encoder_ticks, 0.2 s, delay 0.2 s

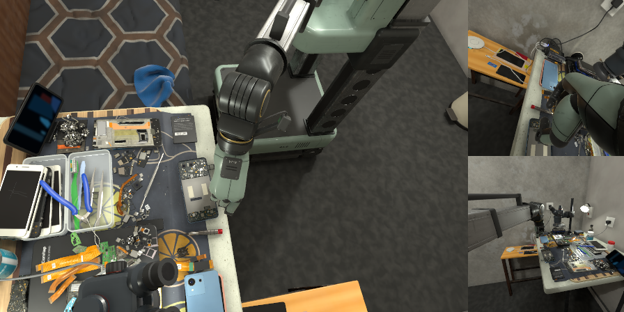R joints -56 95 110 149 9 -64 -19, 428 639 112, -1 -9 -100, 28 95 -9, 10, tips 18 28 106, 18 64 108, 6 43 74, -10 40 66. Torso joints 516. Camera 540 828 725, -20 -40 -90, -97 17 14
1407,3124,110,149,2155,1321,1830,10,18,28,106,18,64,108,6,43,74,-10,40,66,516

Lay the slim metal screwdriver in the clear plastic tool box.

1440,3070,143,182,2261,1319,1618,9,18,30,106,18,64,108,6,43,75,-10,40,67,516
